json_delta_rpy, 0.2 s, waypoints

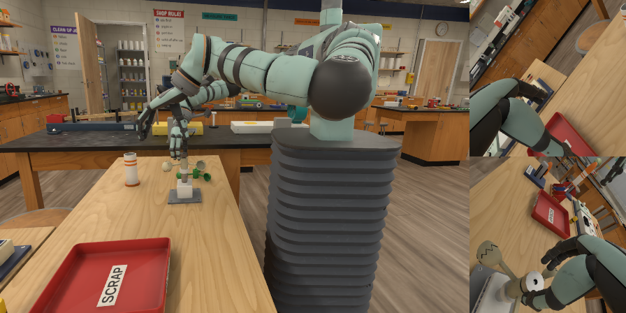R 483 77 156, 0 -1 -100, 22 97 -1, 44, tips 16 9 105, 20 66 105, 6 66 105. L 469 314 269, 0 0 -100, -100 0 0, 81, tips 13 10 103, 18 -89 104, 3 -90 105. Base. Camera 313 925 402, -1 -96 -28, -100 0 2

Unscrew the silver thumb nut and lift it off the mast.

{"right": {"position": {"x": 12.2, "y": 13.5, "z": 0.2}, "rotation": {"roll": 0.0, "pitch": -0.2, "yaw": -5.0}, "grip": 0.50, "thumb": {"thumb_x": -6.7, "thumb_y": 4.3, "thumb_z": -0.1}, "index": {"index_x": -0.4, "index_y": 0.0, "index_z": 0.5}, "middle": {"middle_x": 0.0, "middle_y": -0.7, "middle_z": 0.2}}, "left": {"position": {"x": 0.6, "y": 0.1, "z": -0.4}}, "base": {"forward": 0.0, "left": 0.1, "turn_left": 0.0}}
